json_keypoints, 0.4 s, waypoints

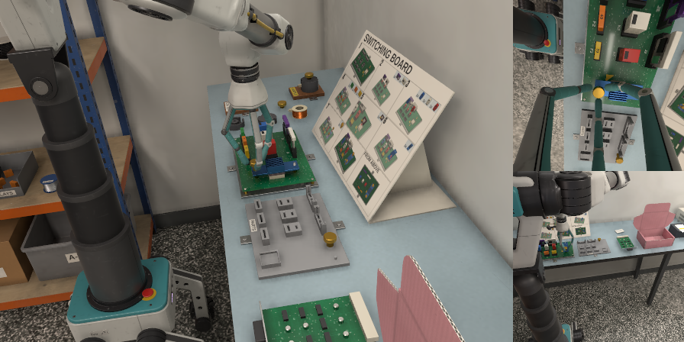R 442 -147 50, 0 0 -100, 93 -37 0, 28, tips 0 -21 199, 17 10 199, -18 10 200. Base. Camera 388 -1090 616, 5 84 -53, 99 -12 -9
{"arm": {"points": [442.3, -147.0, 170.0, 420.0, -138.1, 50.0, 464.9, -155.9, 50.0], "thumb": [0.0, -20.7, 199.2], "index": [17.5, 10.4, 199.4], "middle": [-17.8, 10.3, 200.0]}, "base": [0.0, 0.0, 0.000]}

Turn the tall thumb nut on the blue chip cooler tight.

{"arm": {"points": [443.0, -147.3, 170.5, 424.3, -159.4, 50.5, 461.4, -134.7, 50.5], "thumb": [0.0, -18.7, 199.2], "index": [15.5, 8.4, 199.4], "middle": [-14.8, 8.3, 199.0]}, "base": [0.0, -0.1, 0.000]}
